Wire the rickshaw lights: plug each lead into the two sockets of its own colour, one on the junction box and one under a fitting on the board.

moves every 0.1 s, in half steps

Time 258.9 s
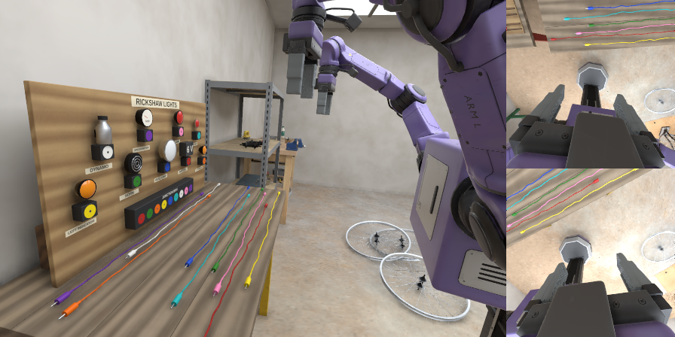C513 R563500481500600500545500589094e638482480 L522492388500600500545500589094e542469313

hold
B500500496
B500500487
B500500473
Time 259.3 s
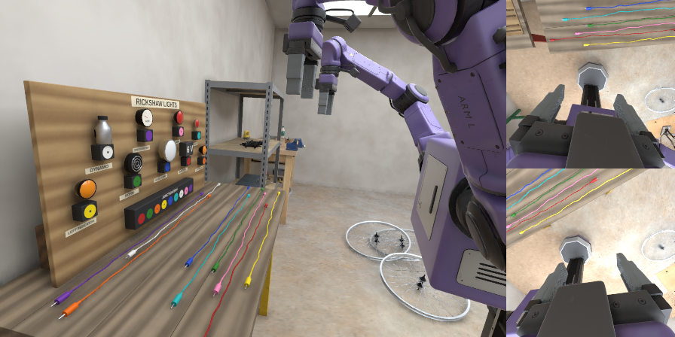C513 R566499482500600500547500588094e640482479 L523492390500600500547500588094e542469315

R504500502 B500500460
L503500505 B500500448
B500500439
B500500431
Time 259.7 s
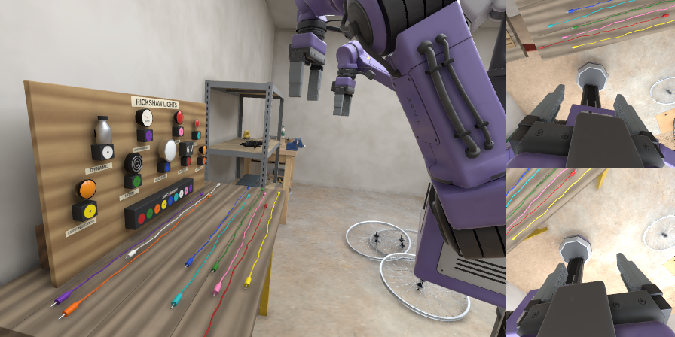C513 R586500491500600500561500579094e657482476 L529492407500600500561500579094e536469327

R503500500 B500500426
B500500424
B500500424
B500500427
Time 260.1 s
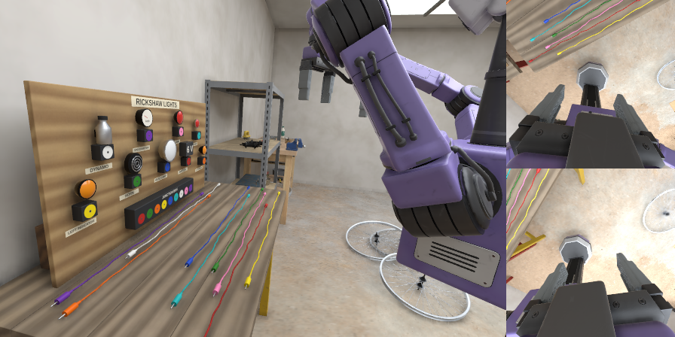C513 R616500496500600500577500564094e682482466 L542492428500600500577500564094e530469348

B500500431
B500500438
B500500447
B500500459
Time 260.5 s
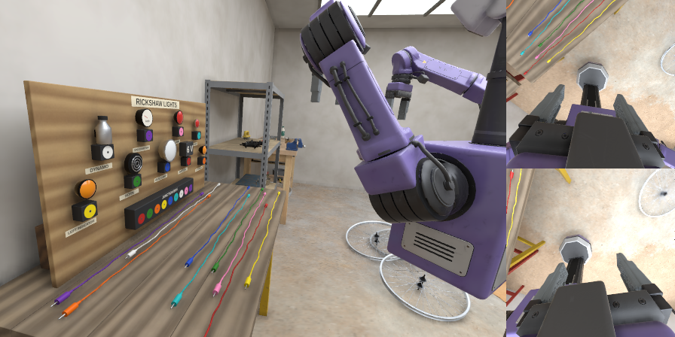C513 R640500496500600500587500549094e700482454 L555492441500600500587500549094e529469366

R496498498 B500500472
B500500485
R494500500 L494500498 B502500496
B509500500
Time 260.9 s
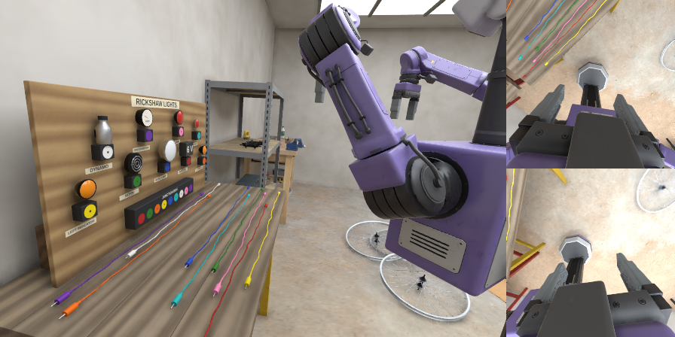C513 R645499495500600500589500546094e705482450 L557492444500600500589500545094e529469372

B520500501
L498502506 B531500500
R495504511 B541500500
B549500500
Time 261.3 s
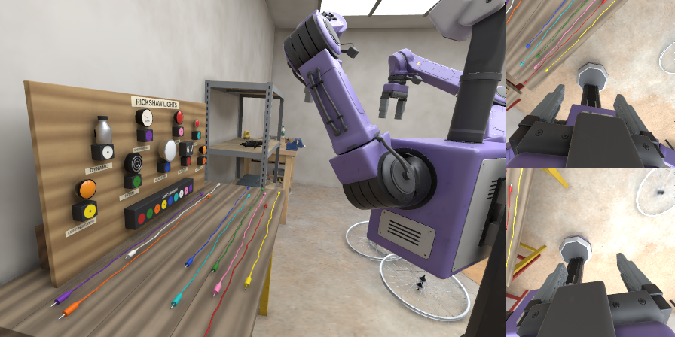C513 R638499508500600500589500546094e699482461 L551491457500600500589500545094e524469382

B556500500
B561500500
B565500500
B568500500
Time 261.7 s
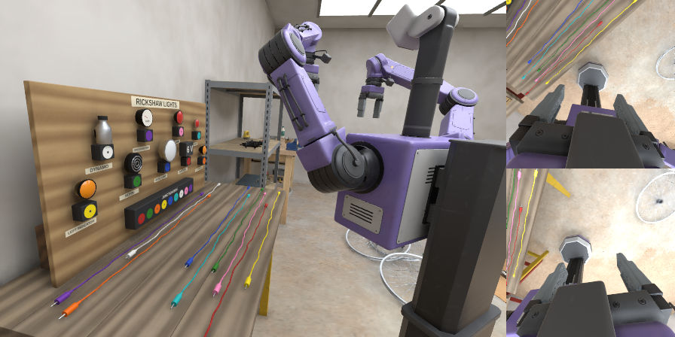C513 R626499532500600500589500546094e687482483 L539492480500600500589500546094e512469405

B569500500
B567500500
B564500500
B559500500
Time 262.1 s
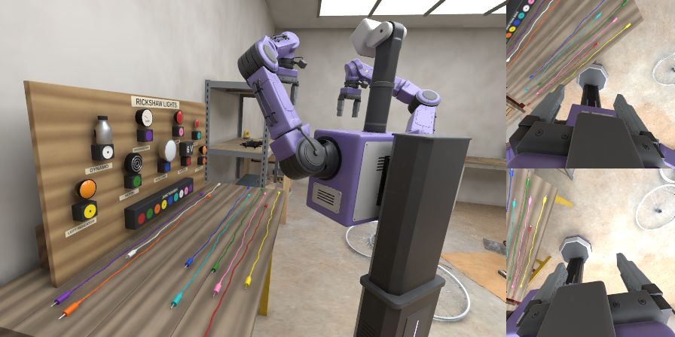C513 R613500558500600500589500546094e674482509 L525492507500600500589500546094e499469431

B553500500
B545500500
B537500500
B527500500
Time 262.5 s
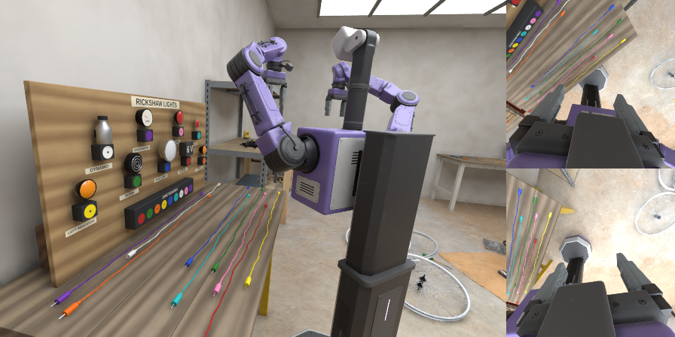C513 R604500575500600500589500545094e665482527 L517492523500600500589500546094e490469449

B517500500
B506500501
B500500506
B499500516
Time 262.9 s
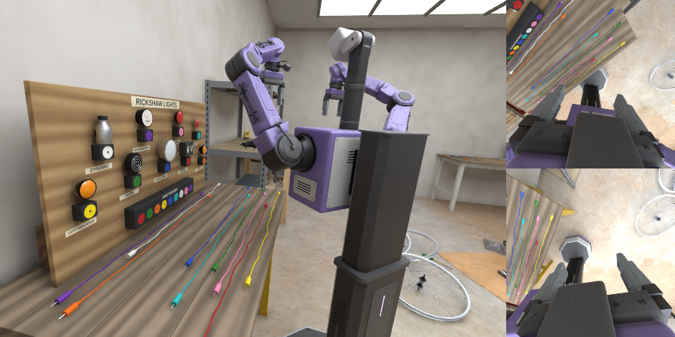C513 R602499576500600500589500546094e662482531 L515492524500600500589500546094e488469452

B500500527
B500500538
R491502505 L492502503 B500500547
B500500555
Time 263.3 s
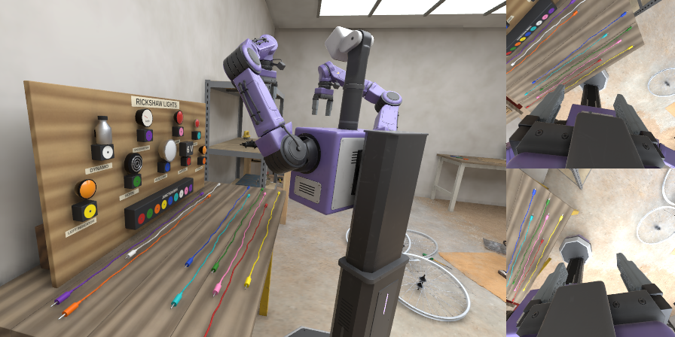C513 R585500578500600500582500557094e653482539 L506492516500600500582500557094e488469442

B500500562
R500498496 B500500569
L499500497 B500500574
B500500577
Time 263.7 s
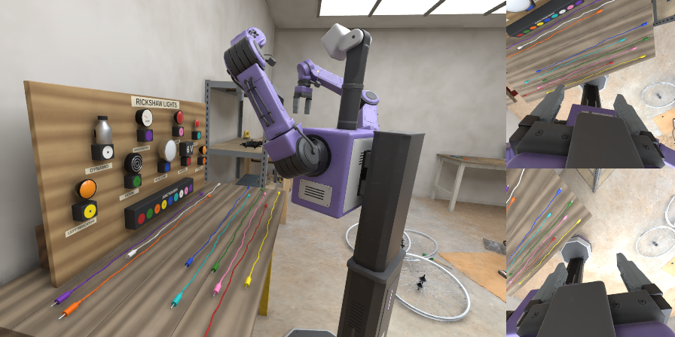C513 R558500575500600500569500573094e632482551 L493492497500600500569500573094e490469422

B500500579
B500500581
B500500581
B500500579
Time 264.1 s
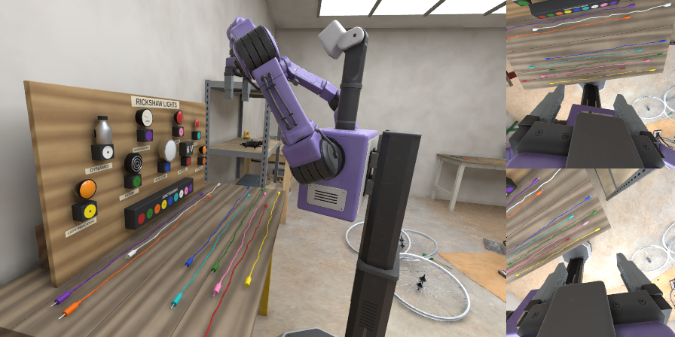C513 R527500565500600500549500587094e605482559 L482492474500600500549500587094e497469401

B500500575
R500500500 B500500570
B500500563
B500500556
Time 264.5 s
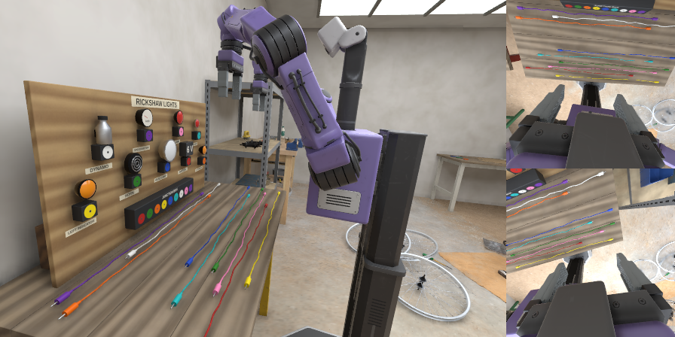C513 R503500551500600500531500595094e580482561 L478492453500600500531500595094e508469383

B500500548
R503500501 B500500539
L501500502 B500500529
R503500503 B500500518
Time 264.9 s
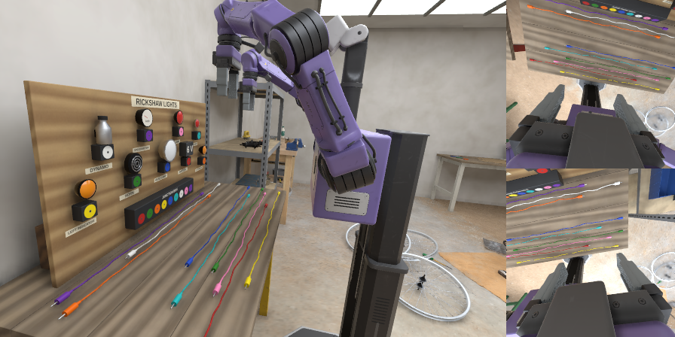C513 R492500541500600500520500598094e566482560 L478492441500600500520500598094e516469375

L501500504 B500500508
R503500503
hold
hold
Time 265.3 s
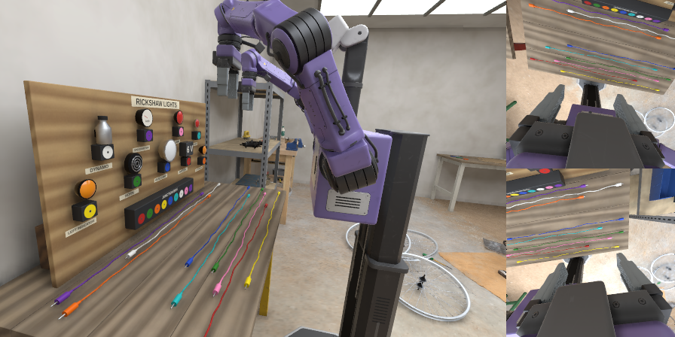C513 R492500541500600500520500598094e565482560 L478492441500600500520500598094e517469374

hold
hold
R500496500 L500496500
R500484500e500484500 L500484500e500484500
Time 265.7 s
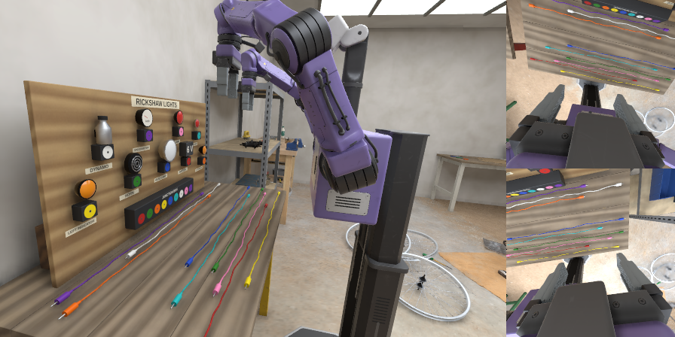C513 R492499541500600500520500598094e565482560 L478491441500600500520500598094e517469374

R500466500e500466500 L500466500e500466500
R500448500e499450498 L500448500e501450502
R502442499e499446498 L502442499e503446503
R502446499e500448500 L502446499e501448502
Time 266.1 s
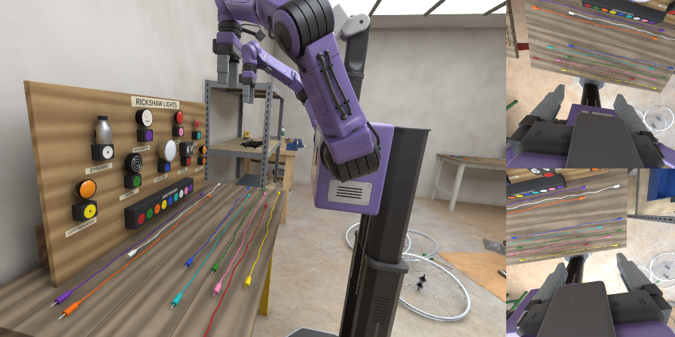C513 R492490541500600500520500598094e565474559 L478482441500600500520500598094e517461375

R500460500e501458504 L500460500e496456495
L500480500
hold
hold
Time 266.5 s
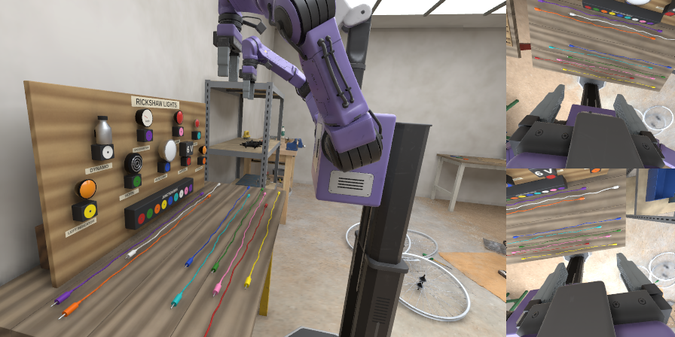C513 R492487541500600500520500598094e565469560 L478479441500600500520500598094e517456374

hold
hold
hold
E504508
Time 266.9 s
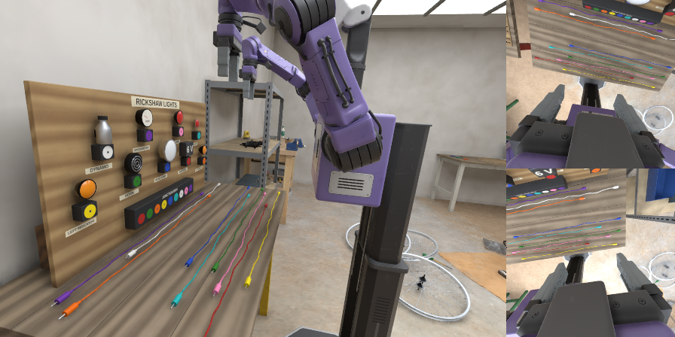C513 R492487541500600500520500598094e565469560 L478479441500600500520500598094e517456374

E512526
E520543
E521545
hold
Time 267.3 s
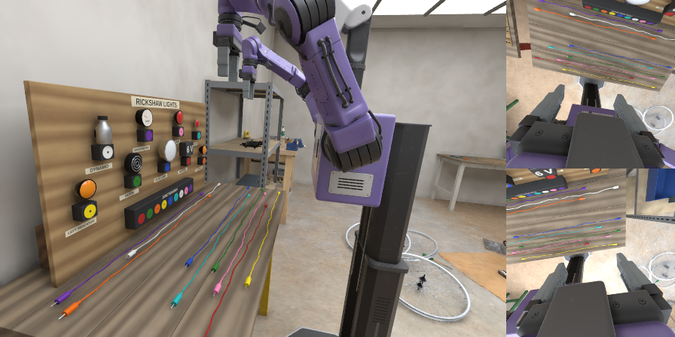C513 R492487541500600500520500598094e565469560 L478479441500600500520500598094e517456374

hold
hold
hold
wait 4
L500502502502502498500
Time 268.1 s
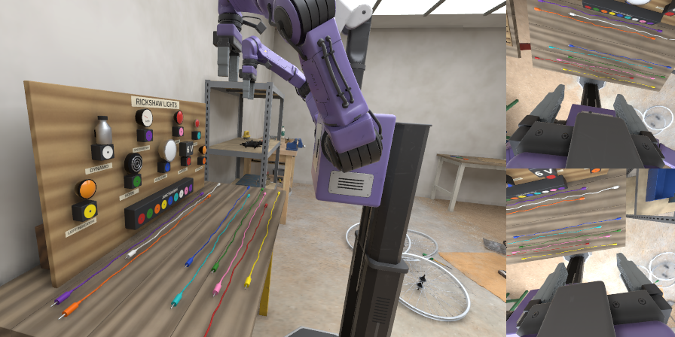C513 R492487541500600500520500598094e565469560 L478479441500600500520500598094e517456374

L504508507505504495500
L507516515510506490500e493506493
L513524522515508485500e492508491
L516532529520512480500e487510488
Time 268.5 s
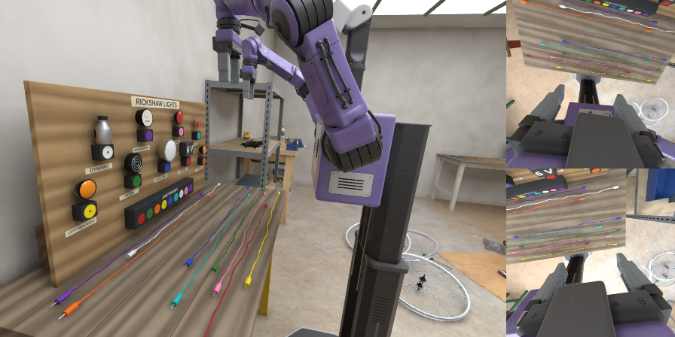C513 R492487541500600500520500598094e565469560 L479482444507600507524492597094e516457373

L520536539526514476500e483516485
L522538547534516475500e478520480
L521538553540516474500e475524476
L520538559546516473500e473528475
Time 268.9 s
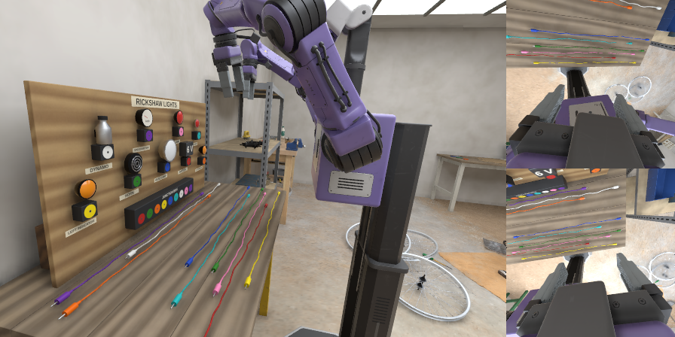C513 R492487541500600500520500598094e565469560 L483489452524594525530468590094e512460370

L517536564552516473500e472530473
L514534569558512474500e471536469
L506530570563508477500e471540467
L496526570566500483500e473542465
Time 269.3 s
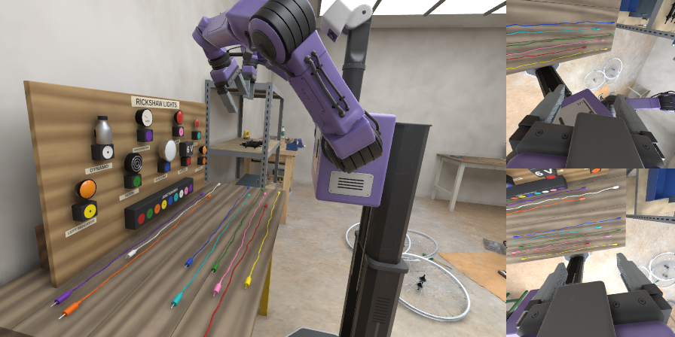C513 R492487541500600500520500598094e565469560 L485495465540575553528435570094e507466365

L483522569569494488500e472546463
L468522564568486495500e474548460
L454526554565476499500e476552460
L442532544560468504500e480552459
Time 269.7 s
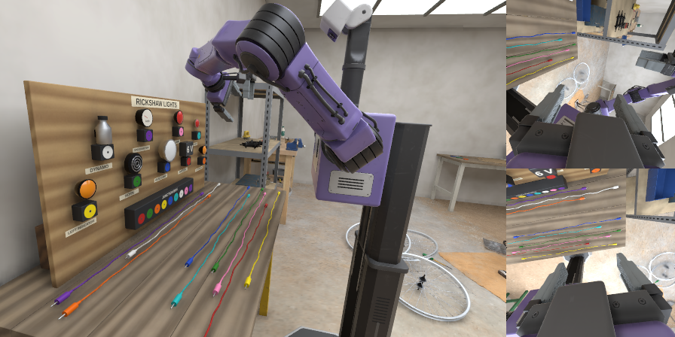C513 R492487541500600500520500598094e565469560 L479499476536546582521411541094e502474359

L429540533553460510500e484554458
L420550518544454516500e486554460
L415562503532448518500e490556459
L414574489520444518500e494554460
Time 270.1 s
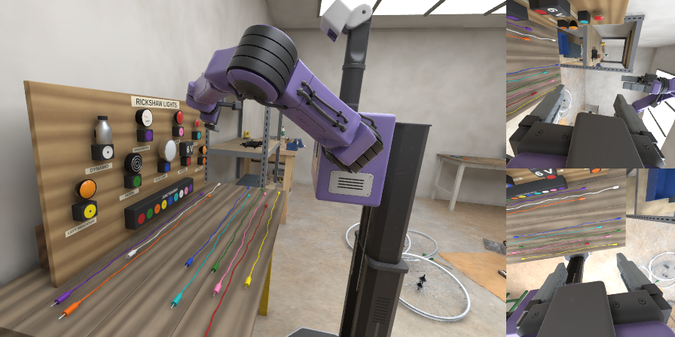C513 R492487541500600500520500598094e565469560 L465509479507524597520405522094e499484352

L417586474510442518500e496554462
L425596460498442519500e501550463
L434606448487446519500e503546465
L447610439481450516500e506542468
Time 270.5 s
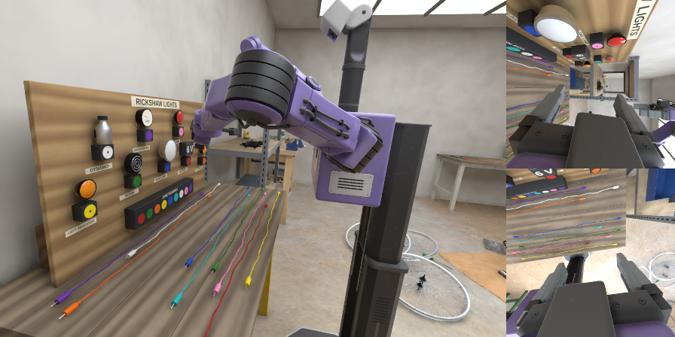C513 R492487541500600500520500598094e565469560 L452526472472524593523408531094e499493346

L460612433472454512500e507540472
L471610428467458509500e507538474
L484606428464464505500e507532476
L494600430464470503500e507528482
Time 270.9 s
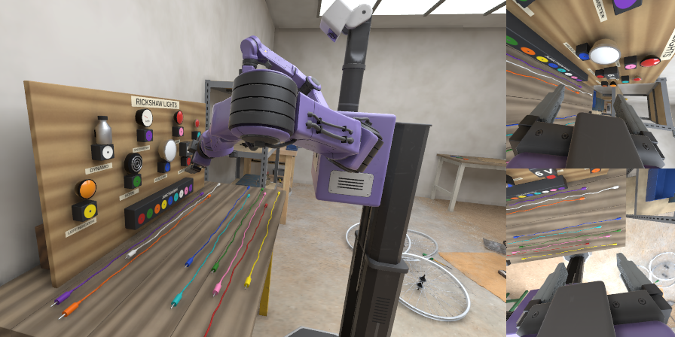C513 R492487541500600500520500598094e565469560 L447545459449539577517417553094e500500341

L503588434465476501500e509524482
L508576439469480500500e509520484
L512562447473484497500e509516484
L512550457477488498500e505512493
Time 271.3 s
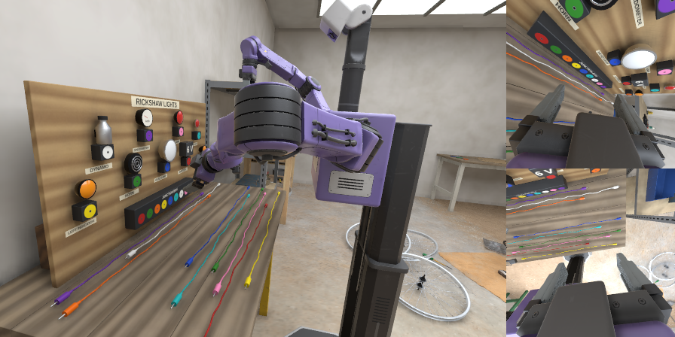C513 R492487541500600500520500598094e565469560 L449559449441552562509428569094e502505338

L512538469483492497500e503510495
L508524480489496498500e502506500
L504512491e502502498
hold
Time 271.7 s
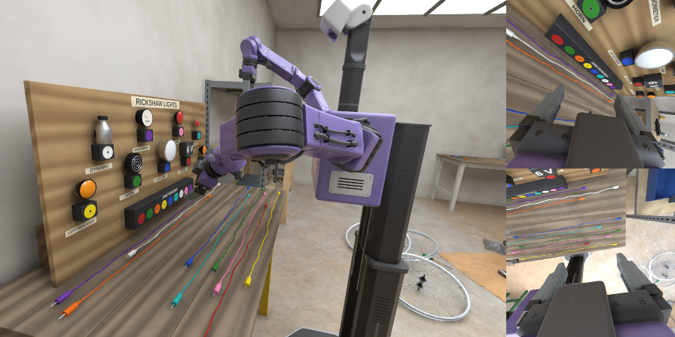C513 R492487541500600500520500598094e565469560 L450563445440556557507433574094e502506337

hold
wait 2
R498504500502496500500
R496514503504488497500
R491526508505478497500
